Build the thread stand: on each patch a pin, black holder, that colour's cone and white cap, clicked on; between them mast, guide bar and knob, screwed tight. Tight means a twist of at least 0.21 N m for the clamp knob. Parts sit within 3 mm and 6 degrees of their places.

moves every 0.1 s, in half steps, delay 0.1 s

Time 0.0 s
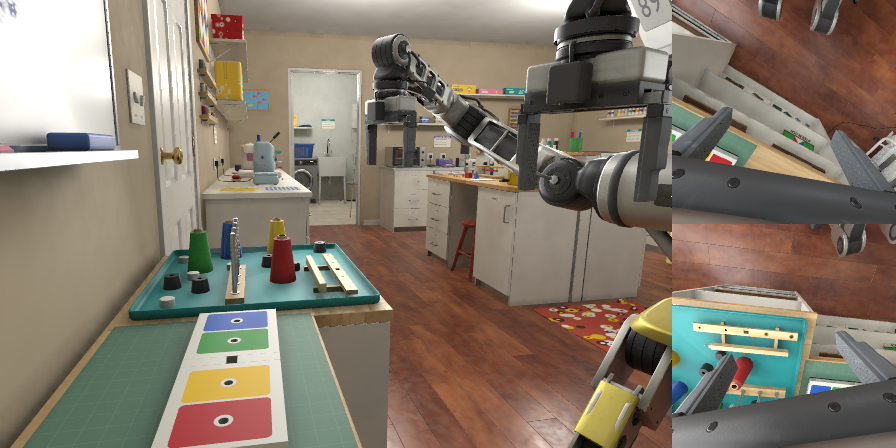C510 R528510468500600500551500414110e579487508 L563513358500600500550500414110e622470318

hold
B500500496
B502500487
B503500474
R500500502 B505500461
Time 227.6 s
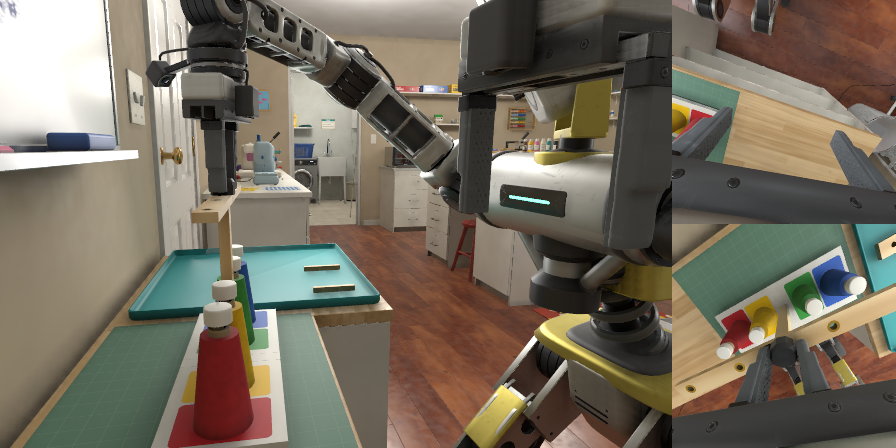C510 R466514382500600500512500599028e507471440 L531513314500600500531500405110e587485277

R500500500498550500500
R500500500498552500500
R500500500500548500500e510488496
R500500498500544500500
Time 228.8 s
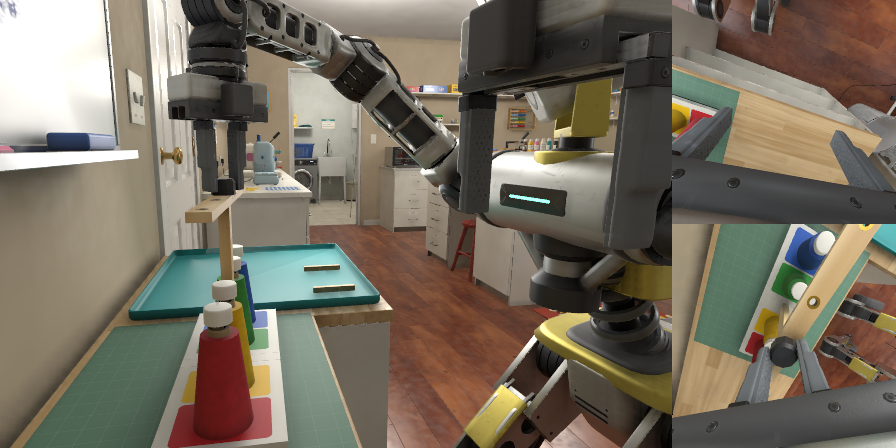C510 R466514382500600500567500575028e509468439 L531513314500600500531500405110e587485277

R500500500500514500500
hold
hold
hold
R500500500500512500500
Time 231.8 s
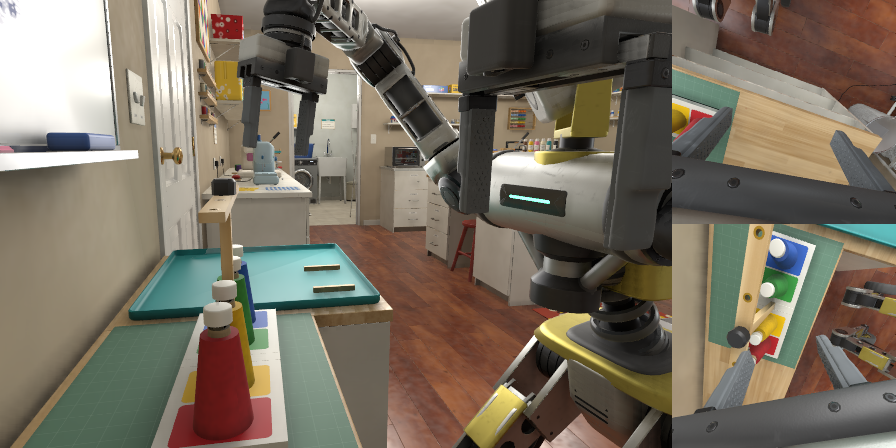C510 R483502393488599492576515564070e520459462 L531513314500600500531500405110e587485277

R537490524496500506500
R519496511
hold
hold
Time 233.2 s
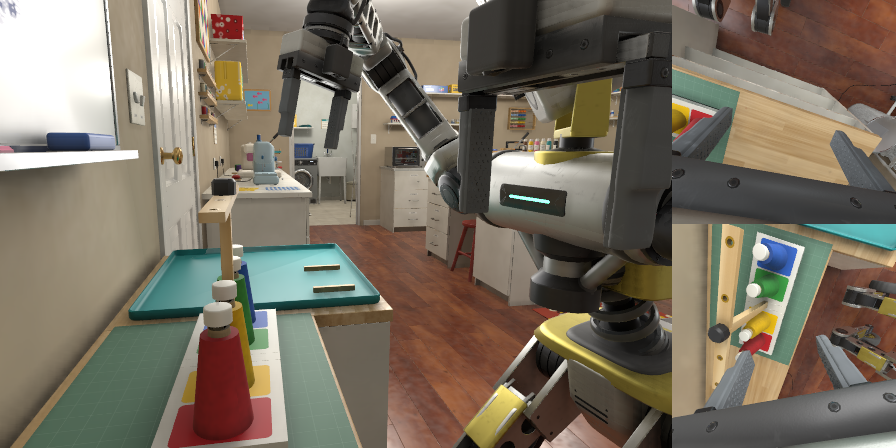C510 R491499399482598488575521563070e523460473 L531513314500600500531500405110e587485277

done
